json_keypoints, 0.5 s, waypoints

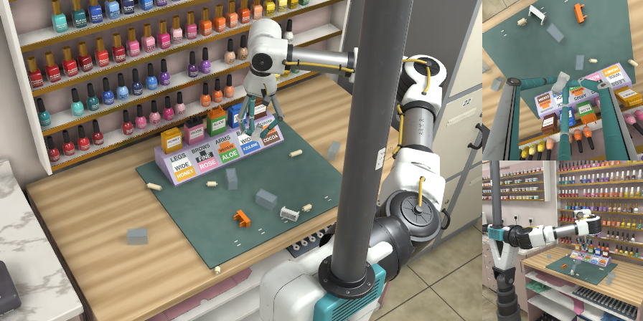R 599 -295 169, 1 2 -100, 84 54 2, 13, tips 0 -18 196, 4 9 194, -3 10 194. Base. Camera -329 477 1192, 58 -45 -68, -59 -81 4
{"arm": {"points": [598.0, -297.4, 288.9, 585.4, -303.4, 168.6, 612.9, -285.6, 169.3], "thumb": [0.0, -18.0, 196.4], "index": [4.1, 9.4, 194.4], "middle": [-3.1, 9.6, 194.0]}, "base": [0.0, 0.0, 0.000]}

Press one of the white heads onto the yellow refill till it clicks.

{"arm": {"points": [708.8, -178.1, 301.2, 678.4, -181.2, 180.5, 744.0, -173.1, 181.9], "thumb": [0.0, 20.2, 180.4], "index": [-29.8, -16.7, 171.9], "middle": [29.5, -16.5, 172.5]}, "base": [0.0, -0.4, 0.000]}
